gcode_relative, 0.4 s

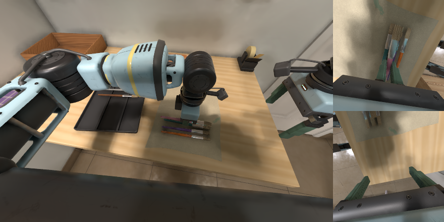R 420 -299 143, 0 0 -100, 100 -9 0, 110. L 434 -46 52, -1 0 -100, -100 9 1, 12. Base. Head 5 55. Camera 208 6 430, 57 5 -82, 9 -100 0

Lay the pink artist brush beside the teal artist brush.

T2 G91 G1 X-2.2 Y-6.9 Z-20.7 A0.0 B0.0 C0.0 S8.9
